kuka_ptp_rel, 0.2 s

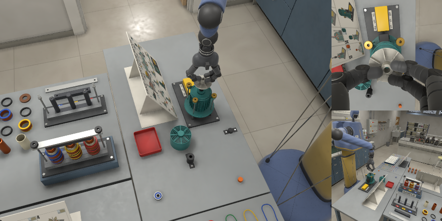R joints 105 54 -123 118 -68 0 -19, 630 -346 256, -3 0 -100, -99 16 3, 11, tips 0 -19 159, 15 16 160, -15 13 160. Torso joints 902. Base. Camera 1033 484 1357, -15 -54 -83, -96 27 0

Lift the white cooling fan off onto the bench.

PTP_REL {A1 1.89, A2 -0.35, A3 -0.26, A4 0.77, A5 -0.56, A6 1.29, A7 1.00}
GRIP(0.0)
SET_torso({t1 -1.7})
